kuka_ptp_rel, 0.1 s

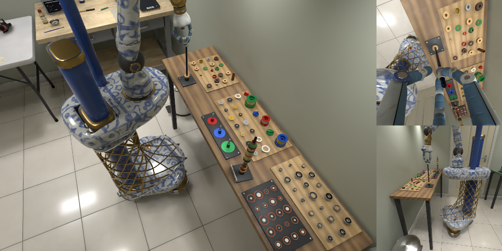R joints 13 6 32 123 -14 53 92, 404 69 1060, 5 -13 -99, 43 -89 14, 22, tips 0 -25 147, 14 8 149, -13 8 148. Torso joints 587. Base. Camera -251 -774 1760, 37 46 -81, 77 -63 -1

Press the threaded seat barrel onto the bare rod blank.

PTP_REL {A1 -2.49, A2 1.18, A3 -0.01, A4 1.17, A5 -5.46, A6 -0.42, A7 6.45}
GRIP(6.4)
